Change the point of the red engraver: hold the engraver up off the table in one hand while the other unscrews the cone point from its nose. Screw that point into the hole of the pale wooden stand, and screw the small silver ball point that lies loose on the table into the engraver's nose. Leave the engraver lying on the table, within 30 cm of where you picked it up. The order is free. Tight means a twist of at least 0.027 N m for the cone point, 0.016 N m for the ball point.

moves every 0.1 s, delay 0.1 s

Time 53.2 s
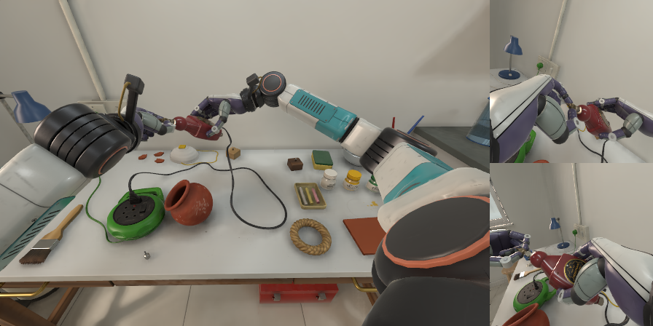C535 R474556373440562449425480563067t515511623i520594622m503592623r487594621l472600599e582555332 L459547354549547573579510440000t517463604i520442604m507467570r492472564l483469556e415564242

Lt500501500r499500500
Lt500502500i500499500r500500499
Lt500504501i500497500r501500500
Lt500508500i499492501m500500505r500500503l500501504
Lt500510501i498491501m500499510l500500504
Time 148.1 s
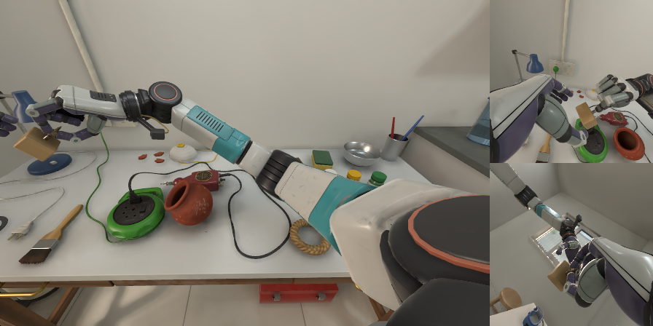C535 R414541328423553464464418455000t515536605i520557604m507532570r492529564l483531557e526570335 L402537321564570532544501410072t515496622i521409622m504409623r488409619l472408603e392512202

L512511504501499500500
L511510504
L510510504
L509508504
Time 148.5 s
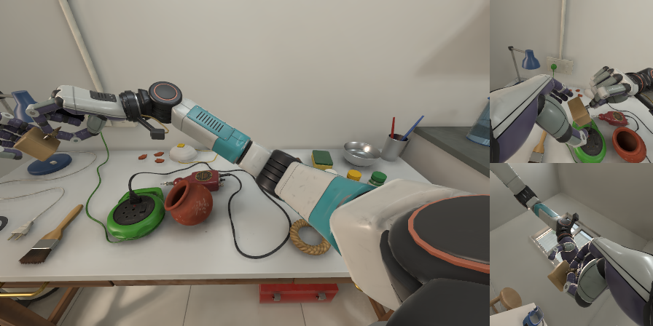C535 R414541328423553465464418455000t515536605i520557604m507532570r492529564l483531557e526570335 L407542323564570534545502411072t515496622i521409622m504409623r488409619l472408603e392512203

L507507503
L504504501
hold
hold
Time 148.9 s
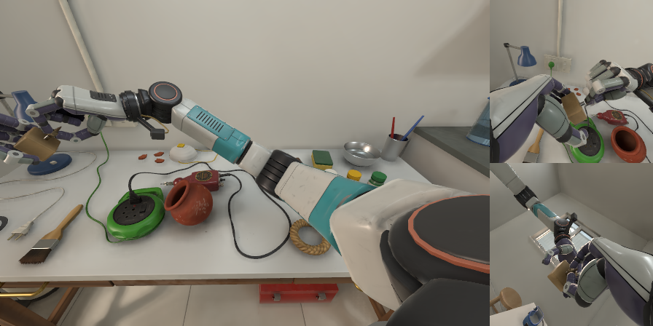C535 R414541328423553465464418455000t515536605i520557604m507532570r492529564l483531557e526570335 L409545324564570533545502411072t515496622i521409622m504409623r488409619l472408603e392513204

Lt500498500i500507501m500501500r500502500l500501501
Lt500495500i500510501m500504500r500505500l500504501
Lr500505500
Lt500496500m500505500r500505500l500503501
Li500502500m500505500r500505500l500499500
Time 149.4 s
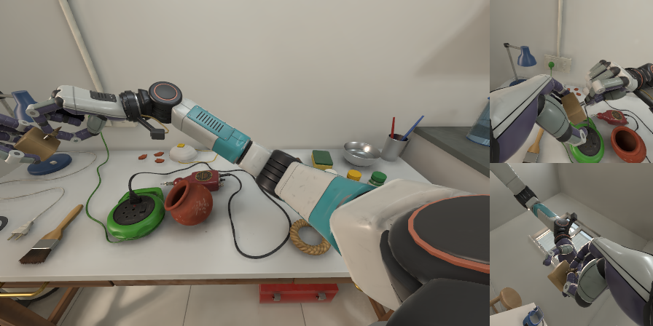C535 R414541328423553465464418455000t515536605i520557604m507532570r492529564l483531557e526570335 L409545325564570534545502411062t515492622i521418623m504412623r488413619l472412604e392513204

Lt500498500i500502500m500505500r500505500
Lt500498500m500505500r500505500l500501500
Lt500497500m500505500r500505500l500503501
Lt500496500i500501500m500506500r500505500
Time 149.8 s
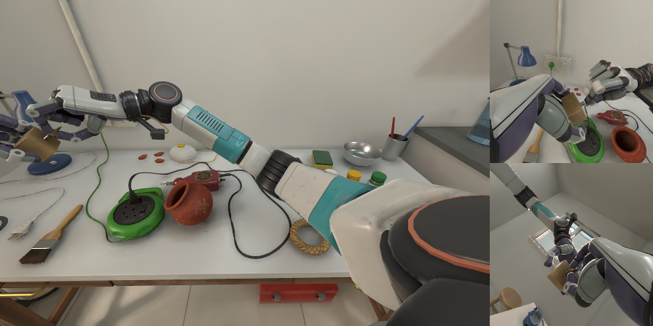C535 R414541328423553465464418455000t515536605i520557604m507532570r492529564l483531557e526570335 L409545324564570534545502411055t515489622i521420623m504417623r488418619l472411604e392513204

Lt500496500m500506500r500505500l500501500
Lt500496500i500502500m500506500r500505500l500503501
Lt500497500m500506500r500505500
Lt500497500m500506500r500505500l500501500
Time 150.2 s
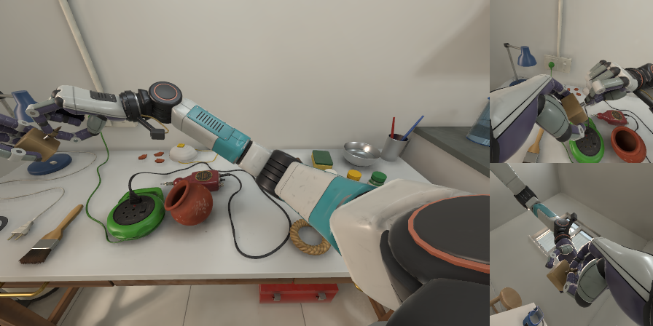C535 R414541328423553465464418455000t515536605i520557604m507532570r492529564l483531557e526570335 L409545324564570534545502411047t515485622i521421623m504424623r488424619l472414605e392513204

Lt500497500i500502500m500501500r500505500l500502501
Lt500501500i500505500r500505500l500503501
Li500508500r500505500l500501500
Li500506500r500505500l501503501
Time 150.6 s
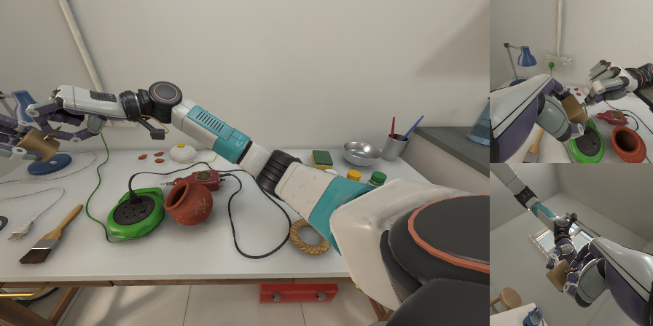C535 R414541328423553465464418455000t515536605i520557604m507532570r492529564l483531557e526570335 L409545324564570534545502411044t515483622i521424623m504426624r488430619l472417606e392513204

Lt501485497i500510499m500506499r500501500l501505501
L501499500t502469491i499516497m500510497l500509501
Lt504460485i499522494m501512496l500511501
Lt504462486i499523494
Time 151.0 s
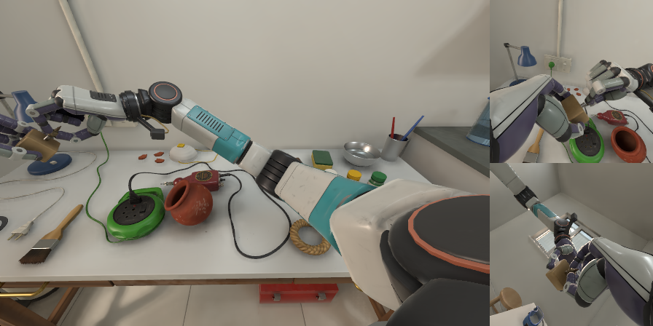C535 R414541328423553465464418455000t516536605i520557604m507532570r492529564l483531557e526570335 L409545325564570534545502411040t515482622i521426623m504428623r488434619l473423607e392513204

Lt504462486i500525494m501514496r500502500l500507500
Lt504463486
Ll500502500
Rt501504497
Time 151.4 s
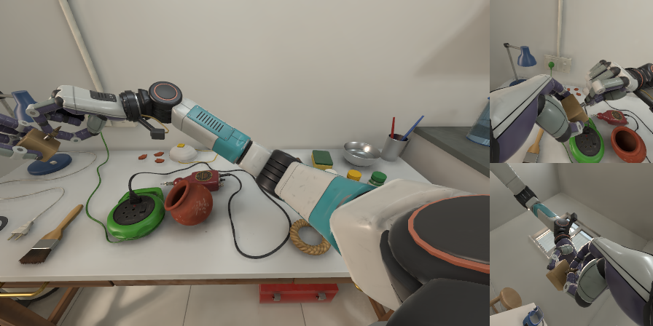C535 R414541328423553465464418455000t515536605i520557604m507532570r492529564l483531557e526570335 L409545325564570534545502411039t515481622i522426623m504427623r488435619l472433608e392513204

R500500500499501500500t501505497i502491494
R500500500494504498500t501506496i502490493
R500500500488508495500
R501500500481513491500i498492495
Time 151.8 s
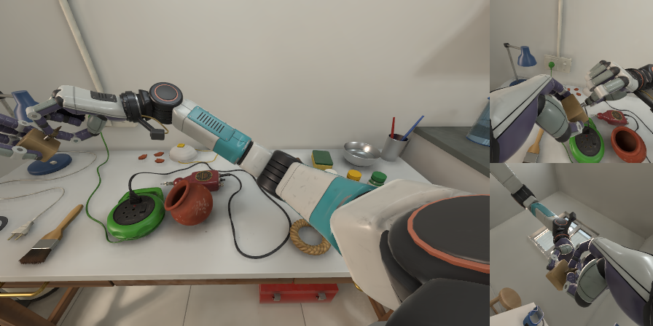C535 R414541328423553465462417460000t516536605i523556604m507532570r492529564l483531557e527570335 L409545325564570534545502411039t514481622i522426623m504427623r488435619l472433608e392512204

R500500500476517489500i502490493
R500500500477516490500e529479512
R501500499480514491500
R500500500482513492500 Lt506463486m500515495
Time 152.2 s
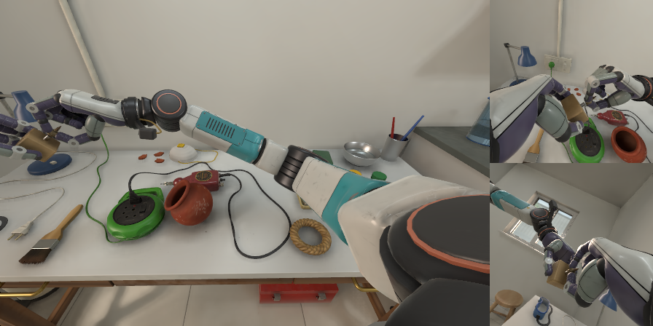C535 R414541328423554465444417496000t515536605i521556604m507532570r492529564l483531557e538566338 L409544325563570534545502411039t514481622i522426623m504427623r488435619l472433608e392512204

R500500500485510494500e515462511
R501499499489507496500e509472507 L501499499500500500500
R501500499490506496500
R500500499490506496500e500504499
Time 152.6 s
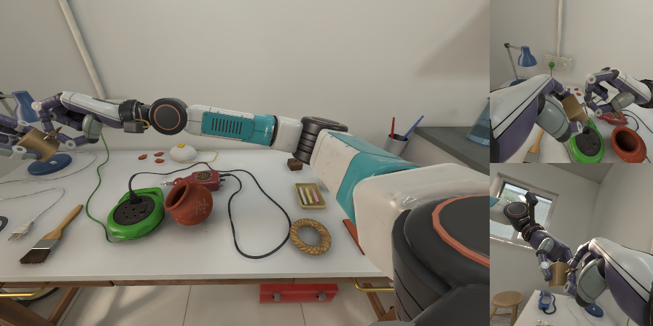C535 R414541328423554465438425523000t515536604i521556604m507532570r492529564l483531557e545550344 L409544325563570533545502411039t515481622i522426623m504427623r488435619l472433608e392512204

R500499499491506496500
R500499500491507496500
R500500500486510494500
R499500500478515491500
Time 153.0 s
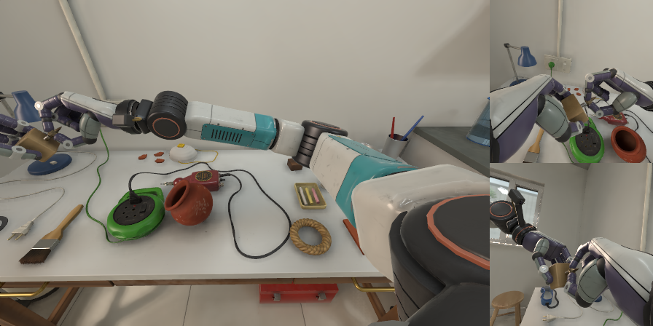C535 R414542328423554465436434539000t515537605i521556604m507532570r492529564l483531557e545555342 L409544324563570533545502411039t515481622i522426623m504427623r488435619l472433608e392512204

R500500500473519488500
R501500500472520488500e479512495
R501499500472520488500
R500499500472520487500
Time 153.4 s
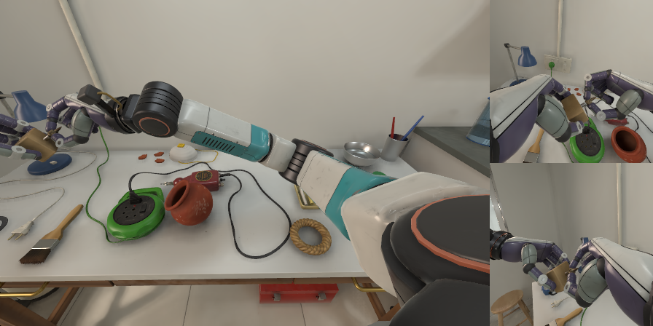C535 R415542328423553464442465573000t514537605i521557604m507532570r492529564l483531557e538564339 L409544324563570533545502411039t515481622i522426623m504427623r488435619l472433608e392512204

R500500499472520487500
R500500499472520487500
R500500499472520486500e468488498 Lt507463486
R500499499472519486500t503506496
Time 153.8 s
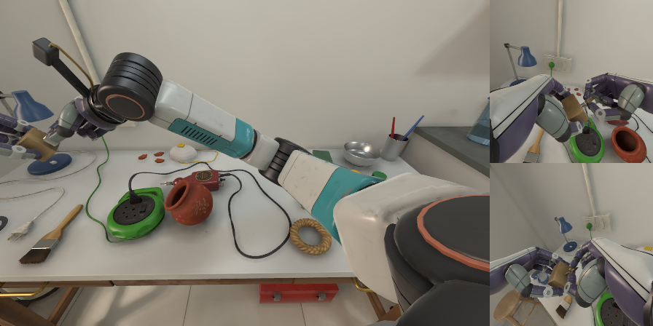C535 R415542328423552464465511593000t514536605i521557604m507532570r492529564l483531557e526563338 L409544325563570533545502411039t515481622i522426623m504427623r488435619l472433608e392512204

R500499499472519487500
R500500499472520487500
R501500499475517488500e478484497
R501500498481512490500e489481501
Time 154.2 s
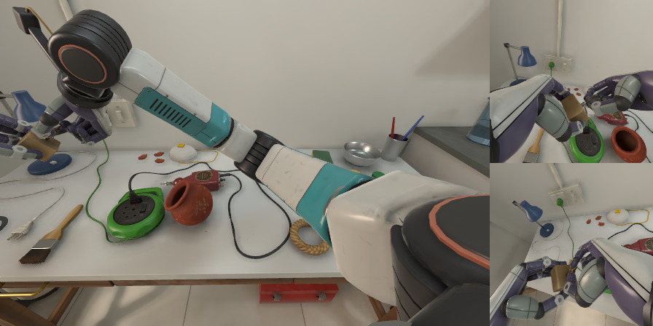C535 R415542327422552465498554584000t515536604i521557604m507532570r492529564l483531557e512558336 L409545325563570533545502411039t516481622i522426623m504427623r488435619l472433608e392512204

R501499499489507494500 L501499500
R500499500496503497500
R500500500499501499500
hold
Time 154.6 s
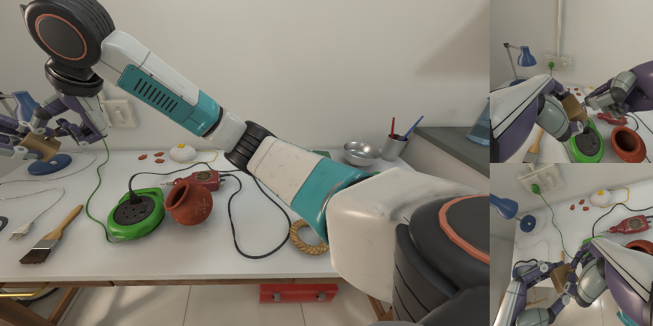C535 R415542327423553464513568572000t515536605i521557604m507532570r492529564l483531557e509553336 L409545325564570533545502411039t516481622i522426623m504427623r488435619l472433608e392513204

Rt503506497
Rt501503498i500495497r500500499l501500500
R500500499t499500500i500501500r500500501l501500500
Rt500499500r499500500l500500501
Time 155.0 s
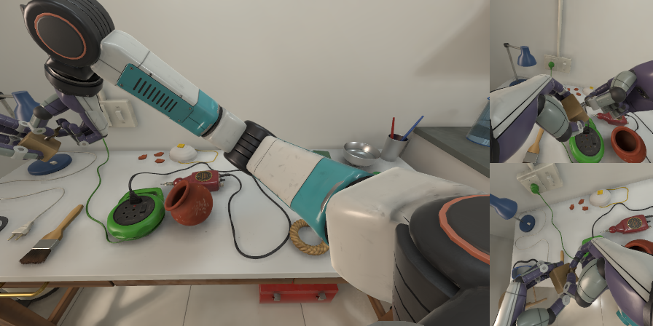C535 R415542327423553464513568572000t515536605i521557604m507532570r492529564l483531557e509553336 L409545325564570533545502411039t516481622i522426623m504428623r488435619l472433608e392513204

Rr500500499l500500501
Rt500498500i500500499r500500499
Rt500497500i500501500
Rt500494501i500505501m500500502r500500501l500500501
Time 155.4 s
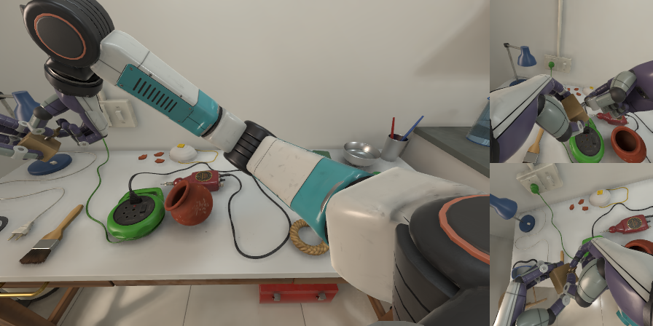C535 R415542327423553464514568572000t515535605i521559605m507532570r492529565l483531557e509553336 L409545325563570533545502411039t517481622i522426623m504428623r488435619l472433608e392513204

Rt501491500i498510501m500501508r499501507l500500506
Rt502493501m500502509r499501506l500500505 Lt503463486i498526494
Rt502498499i498505500m500502509l500501509
Ri498501500m500503508r500501503l500501505
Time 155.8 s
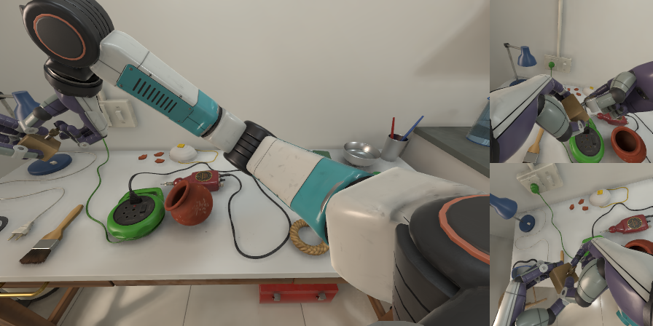C535 R415542327423553464514568572009t516527605i519567606m507533576r492529570l483531561e509553336 L409545325563570534545502411039t518481622i522426623m504428623r488435619l472433608e392512204

Ri499499500m500502507r500501503
R500499500505496502500m500502506r500501503l500501502e507499504
R500499500513491506500m499501503r499501503l500501502 Lt502463486
R501499501523484511500r500501503l500501502
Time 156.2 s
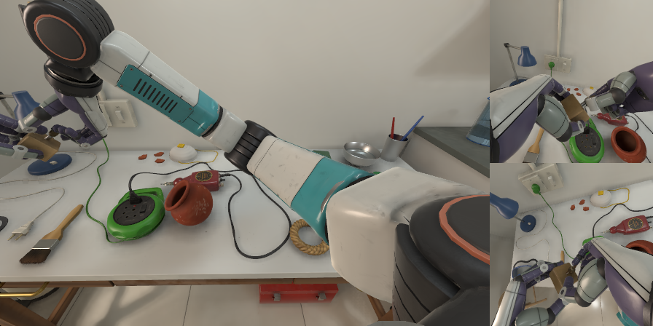C535 R415542327423553464509564576009t517528604i518568606m507536586r492531575l482532566e512553337 L410545325563570533545502411039t517481622i520426623m504428623r488435619l472433608e392512204

R501500502532478515500l500501502
R501500502537474517500m500500501r500500502l500501502
R500500501539473518500l500500503e542515504
R500500500539473518500
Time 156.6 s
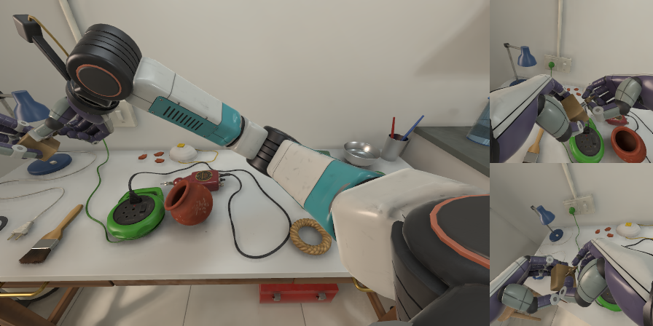C535 R415542328423553464474526593009t517528604i518568606m506536586r492532577l482533568e523558339 L410544325563570533545502411039t516481622i520426623m504428623r488435619l472433608e392512204

R500499501539473518500
R500499501539473518500e535502502 Lt502463486i500525494
R499500500538473518500
R500499501529479515500
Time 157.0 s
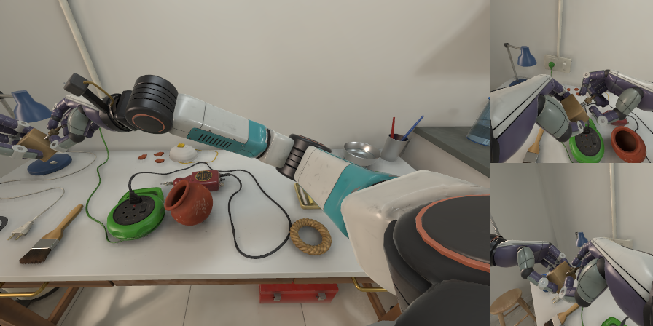C535 R414542328424554465440463571009t517528604i518568606m506536587r491531578l482532570e539561340 L410544325563570533545502411039t516481622i520426623m504428623r488435619l472433608e392512204

R501497502516488510500
R500498501509494505500
R500499501507496503500
R500499500506495503500
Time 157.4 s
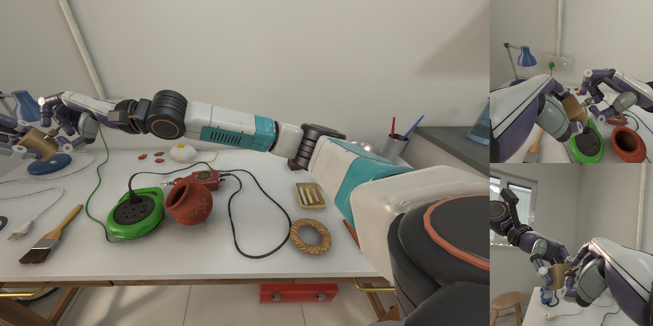C535 R414542328423553465436435541009t517528604i518568606m506536587r491531578l482532570e545555342 L410544325563570534545502411039t515481622i521426623m504428623r488435619l472433608e392512204

R500499500506495503500
R500499497506495503500
R500499498506495503500
R498499500507496503500e499451504
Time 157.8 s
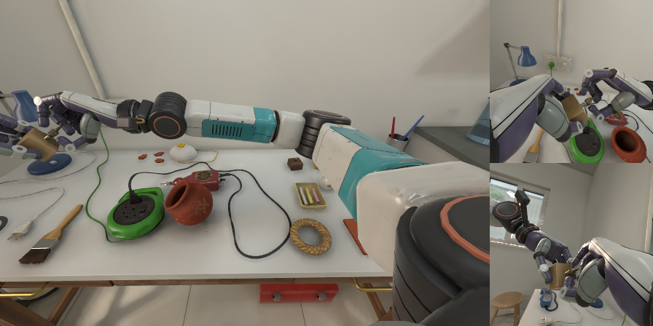C535 R414541328423553464437428529009t517528604i518568606m506536587r491531579l482532570e546547344 L410544325563570534545502411039t515481622i521426623m504428623r488435619l472433608e392512204

R500499503507497503500
R502500502507496503500
R502500500509493504500
R500499499519487508500
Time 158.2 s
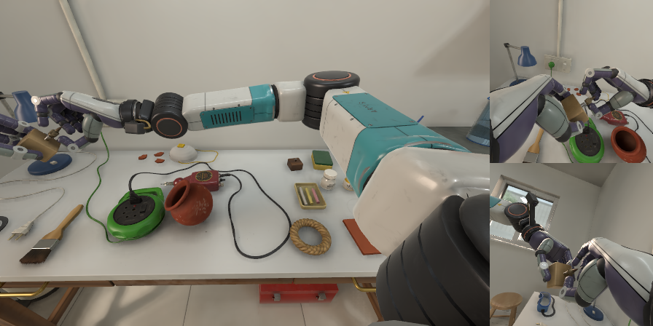C535 R414541329422553465439422518009t517528604i518568606m506536587r491531579l482532570e545528346 L409545325563570534545502411039t515481622i521426623m504428623r488435619l472433608e392512205

R499498499529480512500
R499499498535475515500
R500500498538474516500
R500500498539473517500e465488494
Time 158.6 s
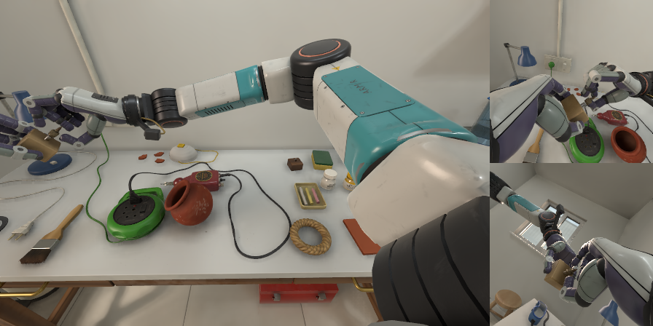C535 R414541329423553465456415470009t517528604i518568606m506536587r491531579l482532570e537517344 L410545325563570534545502411039t515481622i521426623m504428623r488435619l472433608e392512204

R500498498539473517500
R499498498539473517500
R500498498538473517500
R500498497538473518500e469486487
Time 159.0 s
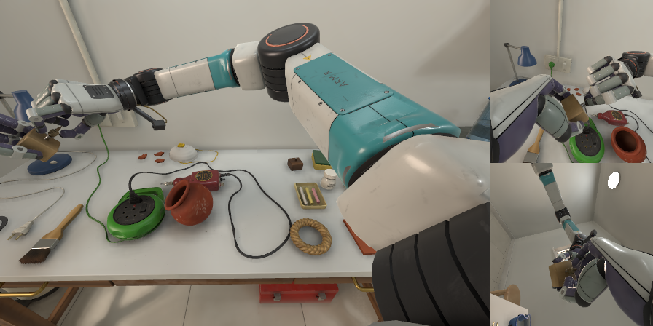C535 R414541328423553465499444417009t517528604i518568606m506536587r491531579l482532570e522513341 L410544325563570534545502411039t515481622i521426623m504428623r488435619l472433608e392512204

R499498496538473518500
R499498497532478515500
R500499498524484511500
R500499499514490506500
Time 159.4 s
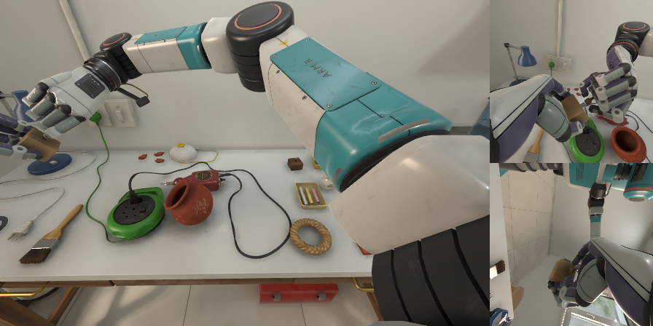C535 R414540328423553465541499409009t517528604i518568606m506536587r491531579l482532570e511507336 L410544325563570534545502411039t515481622i521426623m504428623r488435619l472433608e392512204

hold
hold
hold
R500500497
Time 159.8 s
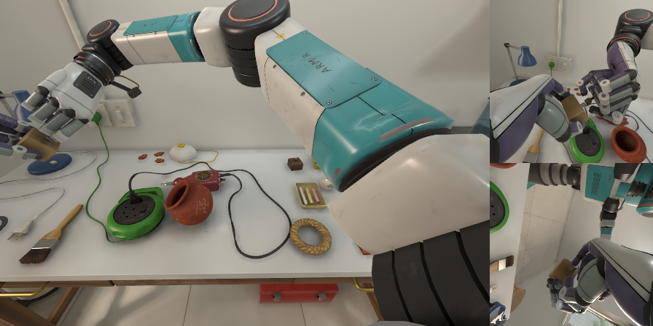C535 R414540327423553464549513414009t517528604i518568606m506536587r491531579l482532570e510505334 L410544325563570533545502411039t515481622i521426623m504428623r488435619l472433608e392512204

R499500495
hold
hold
hold
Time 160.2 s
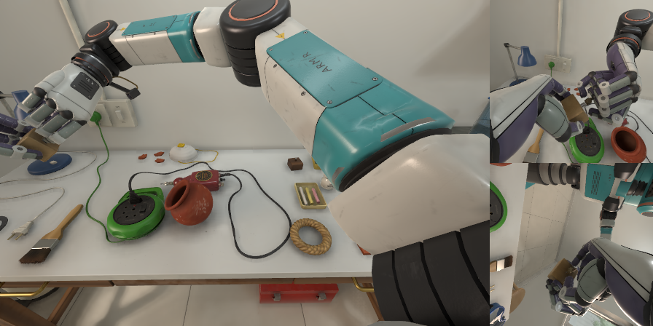C535 R413540326423553464549513414009t517528604i518568606m506536587r491531579l482532570e510505334 L410544325563570533545502411039t515481622i521426623m504428623r488435619l472433608e392512204

Rt500503500i500496499
Rt500505500i500495499
Ri500495499
Ri501495499
Ri501495499
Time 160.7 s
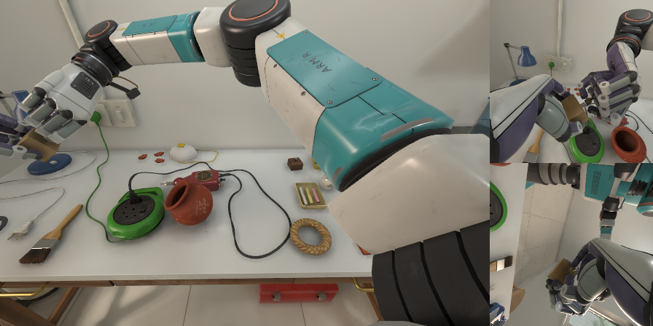C535 R413540326423553464549513414003t517532604i518563605m506536587r491531579l482532570e510505334 L410544325563570533545502411039t515481622i521426623m504428623r488435619l472433608e392512204

Rt501501500i501495499
Rt500502500i500495499
Rt500504500i500496499
Rt500502500i501496499
Rt500501499i500498499m500500499r500500499
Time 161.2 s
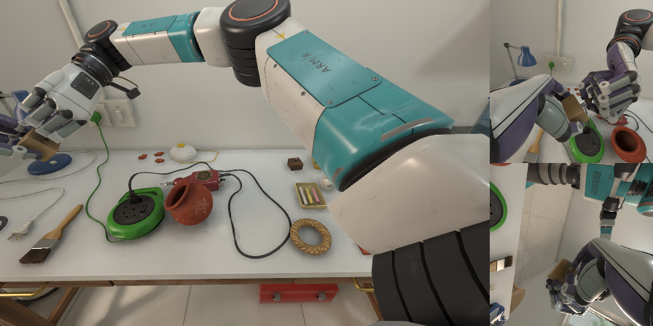C535 R413540326423553464549513414000t517534605i519557604m506536587r491531579l482532570e510505334 L410544325563570533545502411039t515481622i521426623m504428623r488435619l472433608e392512204

Rt501504497i501496497m500499497r500499496l501500498
Rt501507496i501494496m500498496l501499496
Rt501507496i501493496m500498496r500499496l502499496
Rt501508496i502492495m500498496r500499496l502499496
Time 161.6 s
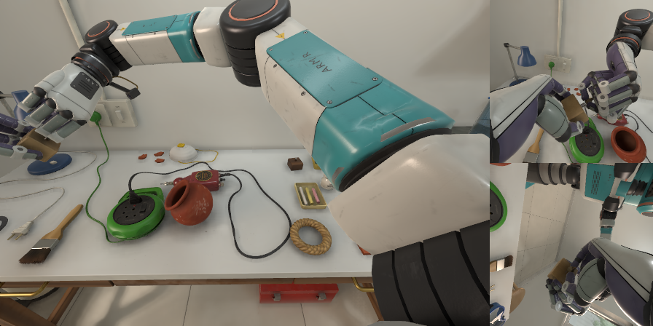C535 R413540326423553464549513414000t518536604i519556603m506535584r491531576l482532567e510505334 L410544325563570533545502411039t515481622i521426623m504428623r488435619l472433608e392512204

R501500499t500504498i501494497m500498496r500499496l502500496
Rt501503499i501496498m500499496r500499496l501499496
Rm501499496r500499496l501499496
Rt500501499i500498499m500500499r500500499l500500499
